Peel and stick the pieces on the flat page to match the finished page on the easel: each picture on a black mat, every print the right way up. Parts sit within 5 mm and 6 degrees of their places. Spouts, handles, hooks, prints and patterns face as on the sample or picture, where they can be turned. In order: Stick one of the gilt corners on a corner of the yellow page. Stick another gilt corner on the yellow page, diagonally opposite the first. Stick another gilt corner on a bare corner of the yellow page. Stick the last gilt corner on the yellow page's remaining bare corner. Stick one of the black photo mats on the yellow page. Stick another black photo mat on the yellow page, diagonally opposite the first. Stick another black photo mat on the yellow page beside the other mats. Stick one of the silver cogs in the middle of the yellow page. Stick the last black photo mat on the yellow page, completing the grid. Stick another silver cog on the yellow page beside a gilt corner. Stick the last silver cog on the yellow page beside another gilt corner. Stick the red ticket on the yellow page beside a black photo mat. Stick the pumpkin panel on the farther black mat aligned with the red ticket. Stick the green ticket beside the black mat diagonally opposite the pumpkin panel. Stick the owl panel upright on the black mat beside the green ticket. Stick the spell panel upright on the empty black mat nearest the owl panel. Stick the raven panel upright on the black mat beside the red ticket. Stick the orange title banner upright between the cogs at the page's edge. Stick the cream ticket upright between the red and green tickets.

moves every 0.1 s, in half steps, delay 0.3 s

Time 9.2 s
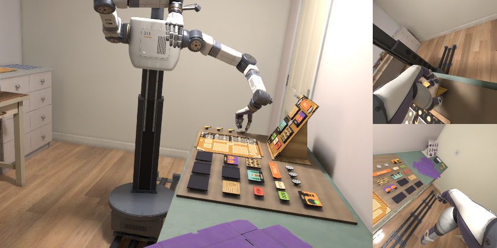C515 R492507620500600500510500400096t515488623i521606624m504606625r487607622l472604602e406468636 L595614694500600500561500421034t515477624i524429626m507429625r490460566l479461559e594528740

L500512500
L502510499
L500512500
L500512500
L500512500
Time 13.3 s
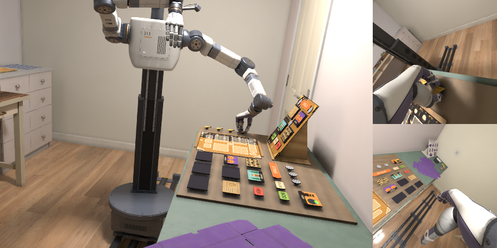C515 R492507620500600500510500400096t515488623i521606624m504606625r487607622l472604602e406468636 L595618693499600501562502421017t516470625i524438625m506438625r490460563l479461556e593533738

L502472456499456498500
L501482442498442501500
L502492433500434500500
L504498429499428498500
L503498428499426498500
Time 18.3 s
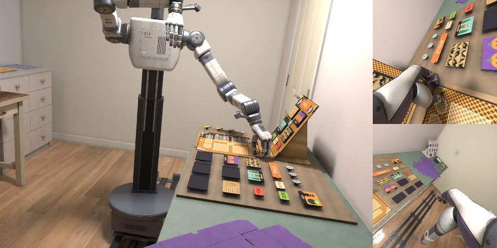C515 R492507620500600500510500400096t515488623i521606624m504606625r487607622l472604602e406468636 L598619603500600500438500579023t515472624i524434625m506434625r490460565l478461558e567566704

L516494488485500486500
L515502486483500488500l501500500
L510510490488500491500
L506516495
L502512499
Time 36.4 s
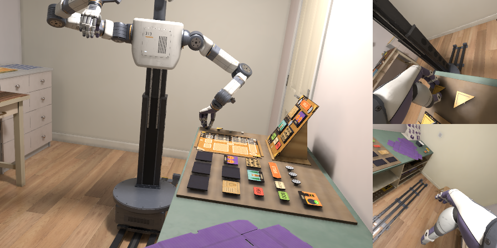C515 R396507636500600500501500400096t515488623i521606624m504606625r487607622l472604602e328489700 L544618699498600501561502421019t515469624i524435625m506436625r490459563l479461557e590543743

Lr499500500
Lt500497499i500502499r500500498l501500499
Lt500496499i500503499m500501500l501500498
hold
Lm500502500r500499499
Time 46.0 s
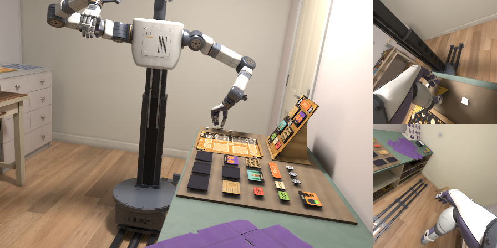C515 R396507636500600500501500400096t515488623i521606624m504606625r487607622l472604602e328489701 L560613698500600500562500421029t515475625i524432626m506432626r490460566l478461560e595532745

L501518502t500499500m500501500
L500512500r500500501
hold
hold
Li500501500
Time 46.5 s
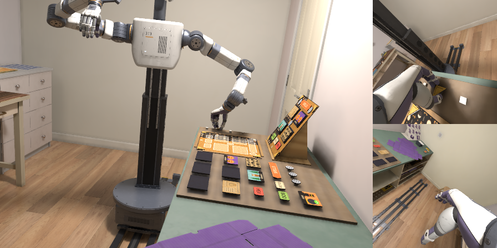C515 R396507636500600500501500400096t515488623i521606624m504606625r487607622l472604602e328489701 L560618698498600502561502421025t515473624i524433625m506433625r490460566l479461560e593537745

Lt500497499i500502499m500502499r500500499
Lr500500498l500500498
Lt500498500m500501500r500500499l500500499
Lt500499500i500501500r500500499l500500499
Lr500499499l500500499
Lr500499498
L502500499t500499500m500501500l500500498
L504500495
L505500494
Lt500499500i499502500
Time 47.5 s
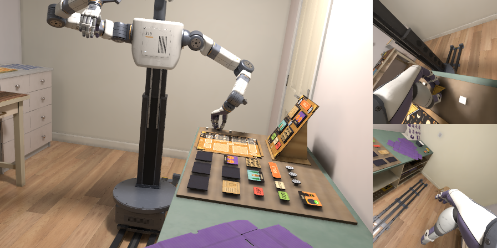C515 R396507636500600500501500400096t515488623i521606624m504606625r487607622l472604602e328489701 L560619698499600501561502421021t515470624i524435625m506435625r490459564l479461558e593537745

Lr499500499
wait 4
L502500496
hold
Lt499501501m500501500r500501503l500500502
Lm500502500
Li500505499r500500502
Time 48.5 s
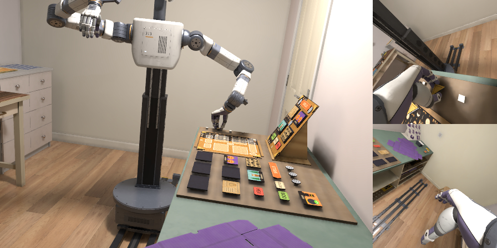C515 R396507636500600500501500400096t515488623i521606624m504606625r487607622l472604602e328489701 L561619697499600502561502421020t516469624i524433626m506435626r490459562l479461556e593538744

Lm500503499r500500502l501500502
Li500506499
Li499506499
Li499506499
L504500495i498507498
Lm500503499
hold
Li500502500m500499500
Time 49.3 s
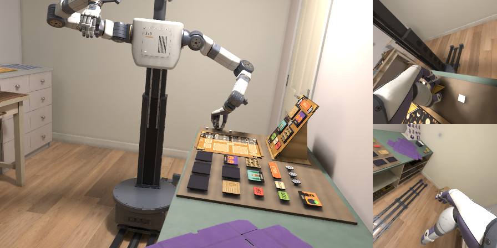C515 R395507636500600500501500400096t515488623i521606624m504606625r487607622l472604602e328489701 L561619697498600502561502421020t515470625i525434626m506436626r490460566l479461560e593538744

Lt501499499i500501500
R498500501
Li499500500
hold
Li500499500
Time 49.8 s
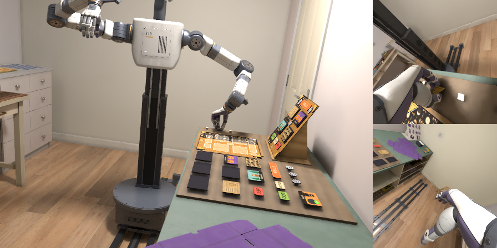C515 R396507636500600500501500400096t515488623i521606624m504606625r487607622l472604602e328489701 L561618696499600501561502421019t515471625i524439625m506437625r490460566l479461560e593538744

hold
hold
L500494500t500498499
L502486499500496500500
L503476498500490500500t500499500i500499500
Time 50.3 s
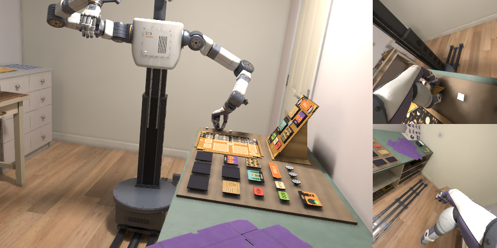C515 R395507636500600500501500400096t515488623i521606624m504606625r487607622l472604602e328489701 L562618696499600501561502421019t515471624i523437625m506436625r490460566l479461560e593538744

L505470496500482500500
L509468496499472498500
L514470495499464498500
L517480492499454498500
L519492488499444498500
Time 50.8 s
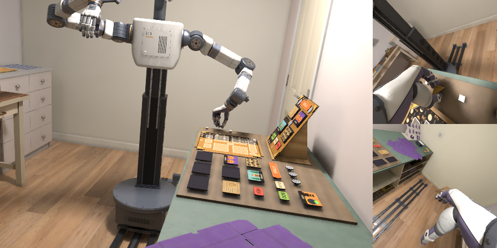C515 R395507636500600500501500400096t515488623i521606624m504606625r487607622l472604602e328489701 L562614696499600501567502426019t515470624i523436625m506436625r490460566l479461560e594534745

L520498487499434498500
L523500487500430500500
L526500488500426500500
L525500486500426500500
L525500486500424500500
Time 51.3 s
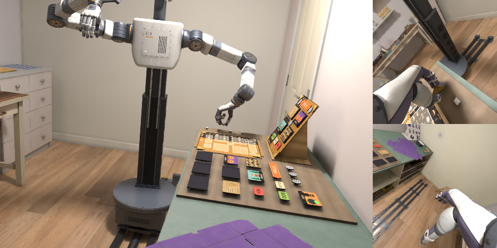C515 R395507636500600500501500400096t515488623i521606624m504606625r487607622l472604602e328489701 L567610693500600500593500463019t515470624i523436625m506436625r490460566l479461560e597526750

L525500486500426500500
L525502486499426498500
L525502486499426498500e463530561
L523500487500426500500e456538558
L525500486500426500500t500500501e457536553
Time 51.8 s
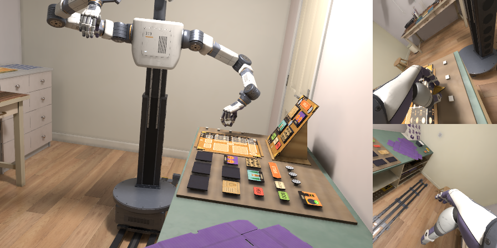C515 R395507636500600500501500400096t515488623i521606624m504606625r487607622l472604602e328489701 L573610690499600500597500525019t515470624i523436625m506436625r490460566l479461560e592530765

L524500485500426500500e450544550
L524500485499426498500e453540543
L524500485499426498500e458530537
L523500487500428500500t500500499e467518530
L523500487500426500500e465522524
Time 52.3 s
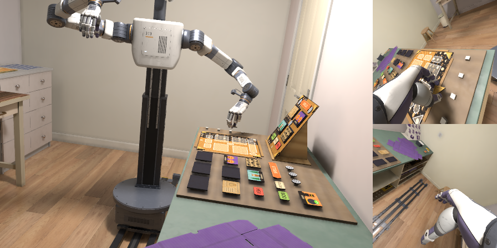C515 R395507636500600500501500400096t515488623i521606624m504606625r487607622l472604602e328489701 L579610687499600500564500577020t515470625i523436625m506436625r490460566l479461560e582539778

L523500487500426500500e459536519
L524500485500426500500e449554509
L524500485500426500500e439570499
L525500483500424500500e429580486
L525500486502424499500
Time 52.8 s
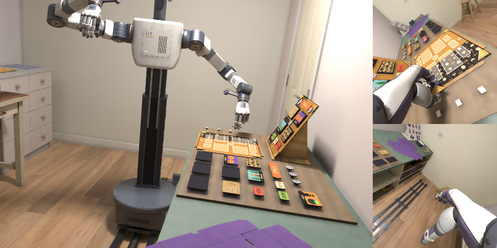C515 R395507636500600500501500400096t515488623i521606624m504606625r487607622l472604602e328489701 L585610683500600500507500600020t515470624i523436625m506436625r490460566l479461560e573546785

L525500486502424499500
L525500486502426499500
L525502486502426499500
L526502485502426499500
L525500486502426499500
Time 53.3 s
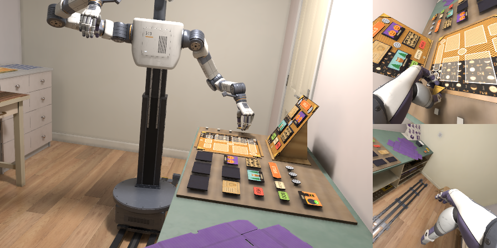C515 R395507636500600500501500400096t515488623i521606624m504606625r487607622l472604602e328489701 L591610680499600500447500585020t515470624i523436625m506436625r490460566l479461560e556564781

L525500486502424499500
L525502486502424499500
L525502483502426499500
L526500485502426499500
L525500486502426499500
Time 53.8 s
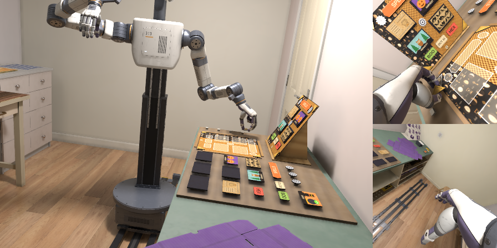C515 R395507636500600500501500400096t515488623i521606624m504606625r487607622l472604602e328489701 L597610676500600499407500537020t515470624i523436625m506436625r490460566l479461560e543579763

L525500486503428500500e493506402
L523502487501430502500e501498406
L522502489502438499500
L518504491502448499500
L514512492502458499500
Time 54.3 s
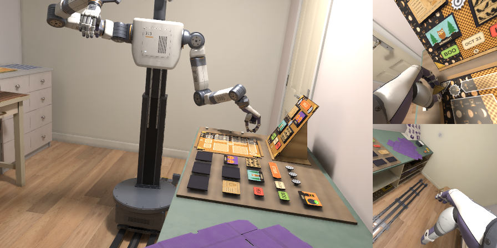C515 R395507636500600500501500400096t515488623i521606624m504606625r487607622l472604602e328489701 L602610673500600500403500477020t515470624i523436625m506436625r490460566l479461560e536584739

L512522493500468500500
L506532495500478500500
L504534499500486500500
L502530499e504500502
L502522499e512500509
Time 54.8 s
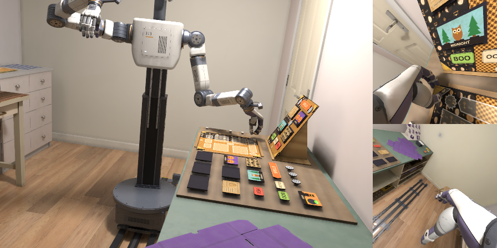C515 R395507636500600500501500400096t515488623i521606624m504606625r487607622l472604602e328489701 L606613671500600500418500442020t515470624i523436625m506436625r490460566l479461560e537583723

L500512500
hold
hold
L500500500
hold
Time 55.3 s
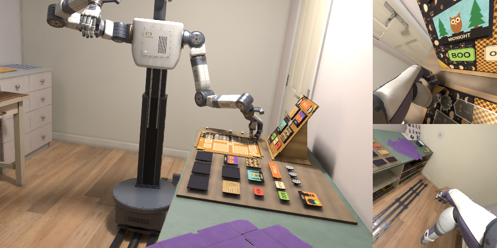C515 R395507636500600500501500400096t515488623i521606624m504606625r487607622l472604602e328489701 L607619671500600500421500438020t515470624i523436625m506436625r490460566l479461560e538582722

hold
hold
hold
L502502499500506500500
L503504500500510500500t500502500i500498500m500498500
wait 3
L500498500
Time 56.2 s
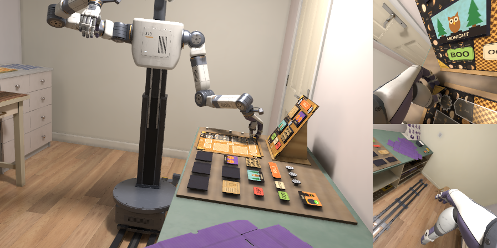C515 R395507636500600500501500400096t515488623i521606624m504606625r487607622l472604602e328489701 L607619671500600500419500441020t515471624i523436625m506436625r490460566l479461560e538583723

L500494500
L501488502
L505486506505500494500
L510488510509500488500
L514494515512500483500
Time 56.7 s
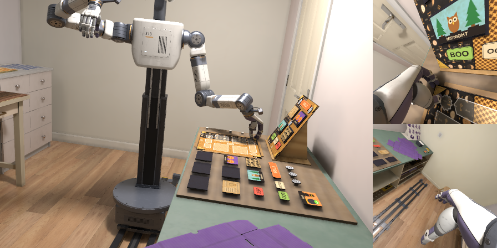C515 R395507636500600500501500400096t515488623i521606624m504606625r487607622l472604602e328489701 L607619671500600500418500442024t515472624i523434625m506434625r490460566l479461560e538583724

L515500516512500483500
L511510512509502488500
L506516505505500494500
L502512503500500497500
hold
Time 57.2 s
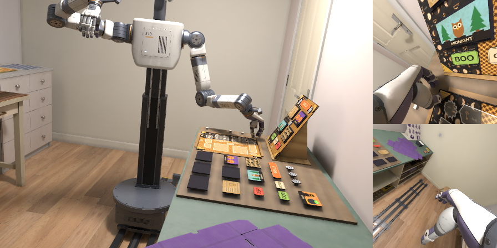C515 R395507636500600500501500400096t515488623i521606624m504606625r487607622l472604602e328489701 L610617674509599507419512443024t515472624i523434625m506434625r490460566l479461560e539583725

hold
hold
L498502501501502502500
L494494502500504503500t500506500i500493500m500493500
L481482502498510507500t500521500i500481500m500481500
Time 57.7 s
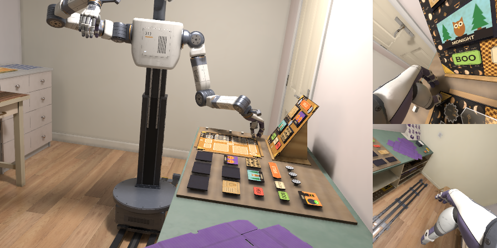C515 R395507636500600500501500400096t515488623i521606624m504606625r487607622l472604602e328489701 L610618674513599508419515443024t515473624i523434625m506434625r490460566l479461560e539583726

L464470502494518509500t500529500i500473500m500474500
L441464505496530511500t500522500m500479500
L422468506494542512500t500511500m500489500e472510566
L402478507496554511500t500502500e467510585
L390490508496560511500e468504597
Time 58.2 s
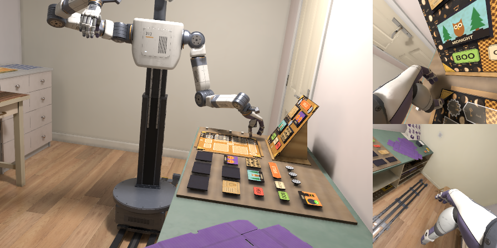C515 R396507636500600500501500400096t515488623i521606624m504606625r487607622l472604602e328489701 L607615675509599506415511448058t515490625i524417626m506417625r490460566l479461560e537584729

L380496508499564508500e493492610
L378498507500566507500e530476615
L375502507501568504500e534472607
L373504508501568504500e517472592
L375502507500566503500e505474576
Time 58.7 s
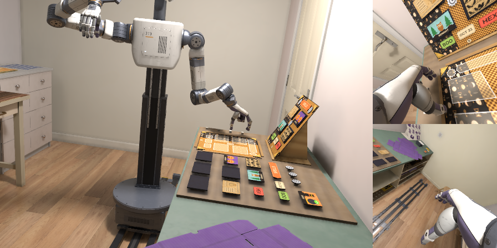C515 R395507636500600500501500400096t515488623i521606624m504606625r487607622l472604602e328489701 L584610676502600500401502489079t515500625i524406625m506406625r490460566l479461560e531585749

L375500507500566503500e502474566
L375500507498568501500e496478558
L376500506498568501500e502478549
L384502505498562501500e513480533
L394502505501558502500e523482520
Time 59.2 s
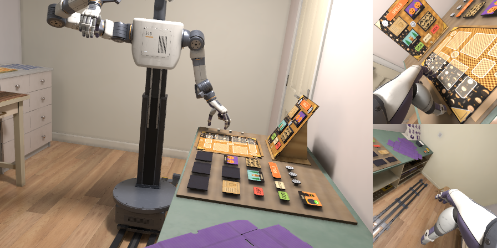C515 R395507636500600500501500400096t515488623i521606624m504606625r487607622l472604602e328489701 L553610678500600500410500544079t515500625i524406625m506406625r490460566l479461560e535578771

L409502506501548502500e523488510
L430500503500538500500
L453502501500526500500
L470500500498518501500
L486500501
